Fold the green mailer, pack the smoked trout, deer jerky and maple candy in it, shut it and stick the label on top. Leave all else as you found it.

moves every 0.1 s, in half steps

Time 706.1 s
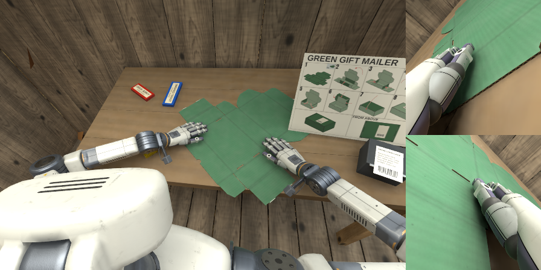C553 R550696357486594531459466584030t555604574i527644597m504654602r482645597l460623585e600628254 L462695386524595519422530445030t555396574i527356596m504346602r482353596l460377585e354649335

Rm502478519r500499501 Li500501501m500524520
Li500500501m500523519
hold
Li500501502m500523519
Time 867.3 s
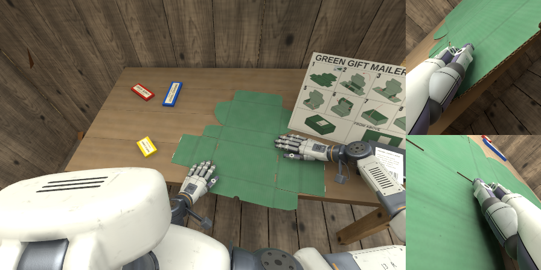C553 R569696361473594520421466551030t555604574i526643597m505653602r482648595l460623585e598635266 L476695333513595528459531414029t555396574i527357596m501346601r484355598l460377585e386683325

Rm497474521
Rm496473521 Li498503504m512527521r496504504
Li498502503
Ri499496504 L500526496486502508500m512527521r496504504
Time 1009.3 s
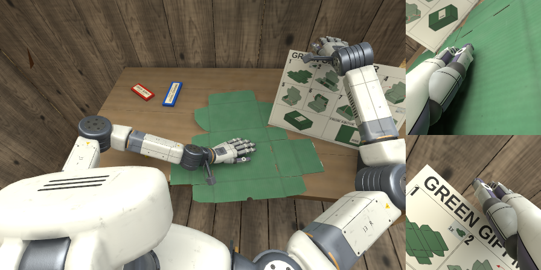C553 R589627416508593535521464591030t556604575i527643597m504653602r483644597l460623585e587624301 L508695361529595515414533462030t555396574i526357596m504346601r482355597l460377585e395630357

Lr501503504
Lr501504504
Li500504505m500529522r501503504
hold
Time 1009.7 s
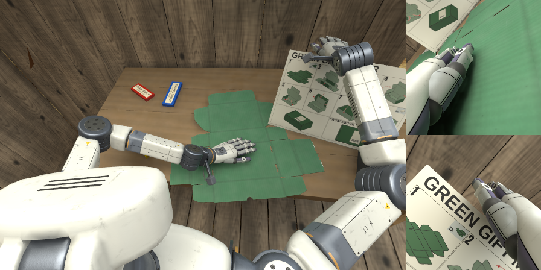C553 R589627416508593535521464591030t556604575i527643597m504653602r483644597l460623585e587624301 L508695361529594515414533462030t555396574i527356597m504346601r482355597l460377585e395630357

hold
Lm500528522
Lr501503503
Li500504504
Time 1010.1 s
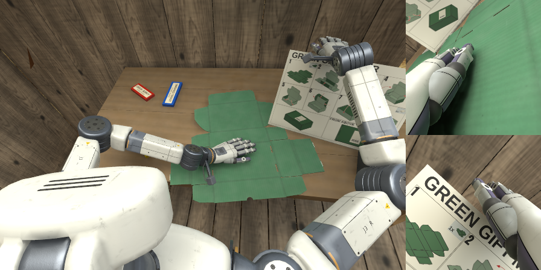C553 R589627416508593535521464591030t556604575i527643597m504653602r483644597l460623585e587624301 L508695361529594515414533462030t555396574i527356597m504346601r482355598l460377585e395630357

hold
hold
Li500504505m501527522
hold
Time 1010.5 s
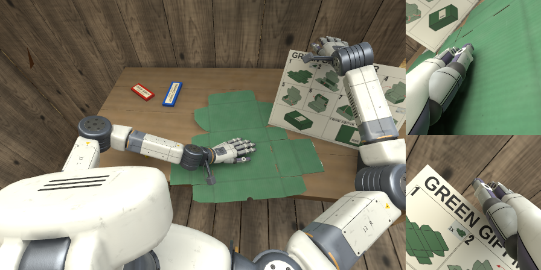C553 R589627416508593535521464591030t556604575i527643597m504653602r483644597l460623585e587624301 L508695361529594515414533462030t555396574i527356597m504346601r482355597l460377585e395630357

hold
Li500503504
Lm500528522
Li500504504
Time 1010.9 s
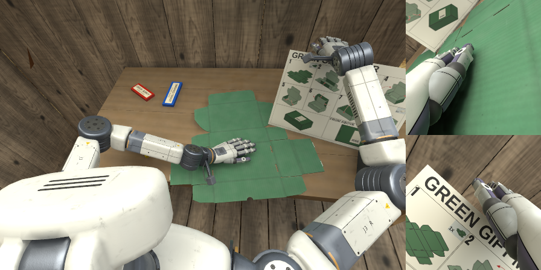C553 R589627416508593535521464591030t556604575i527643597m504653602r483644597l460623585e587624301 L508696361529595515414533462031t555396574i527356596m505346601r483355597l460377585e395630357

Li500504505r500503504
Li500505505
Li500503503
Li500504504
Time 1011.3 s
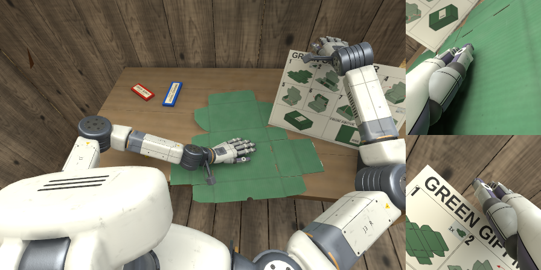C553 R589627416508593535521464591030t556604575i527643597m504653602r483644597l460623585e587624301 L508696361529595515414533462030t555396574i527356596m504346601r482355597l460377585e395630357

Li500505505
hold
hold
Lm500528522r500503503
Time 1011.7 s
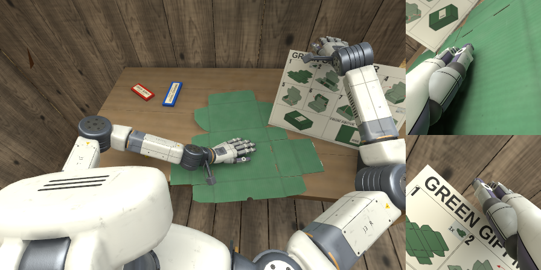C553 R589627416508593535521464591030t556604575i527643597m504653602r483644597l460623585e587624301 L508696361529595515414533462030t555396574i527356596m504346601r482355597l460377585e395630357

hold
hold
hold
hold
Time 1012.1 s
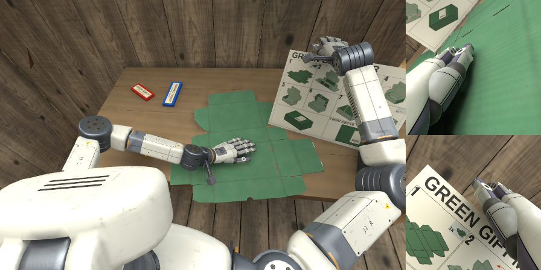C553 R589627416508593535521464591030t556604575i527643597m504653602r483644597l460623585e587624301 L508695361529595515414533462030t555396574i527356596m504346601r482355597l460377585e395630357

Li500505506m500529522
hold
hold
Lm500528522
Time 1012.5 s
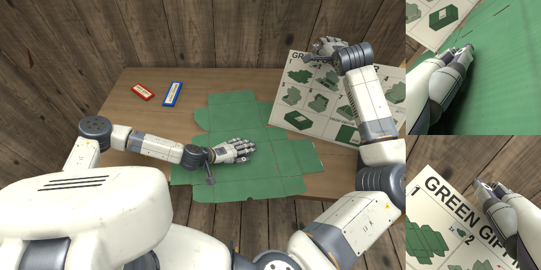C553 R589627416508593535521464591030t556604575i527643597m504653602r483644597l460623585e587624301 L508695361529594515414533462030t555396574i527356597m504347602r482355598l460377585e395630357

hold
Lr500503502
Li500505505
hold
